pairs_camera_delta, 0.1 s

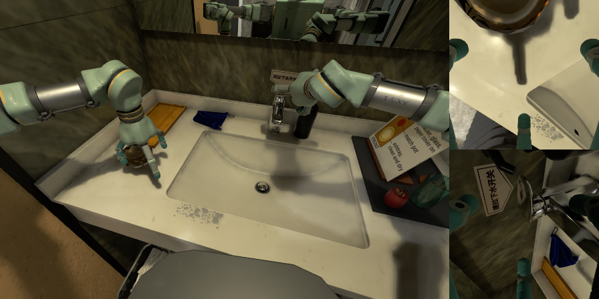R 223 -186 639, -1 -22 98, -61 78 16, 104, tips 0 -60 146, 52 30 147, -52 30 147. L -229 29 595, 0 74 67, 44 -61 66, 127, tips 0 72 147, 62 -35 147, -62 -36 147. Base. Head 8 42. Camera 494, 0 -74 -67

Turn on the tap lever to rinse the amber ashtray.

R: position x=+0 y=+0 z=+0 rotation rx=+0.0 ry=+0.0 rz=+0.1 grip=+1 thumb thumb_x=+0 thumb_y=-1 thumb_z=+1 index index_x=+1 index_y=+0 index_z=+0 middle middle_x=-1 middle_y=+0 middle_z=+0 | L: position x=-14 y=-19 z=+0 rotation rx=-0.1 ry=+0.0 rz=+0.0 grip=+1 thumb thumb_x=+0 thumb_y=+1 thumb_z=+0 index index_x=+1 index_y=+0 index_z=+0 middle middle_x=-1 middle_y=+0 middle_z=+0 | base forward=+0 left=+0 turn_left=+0.0
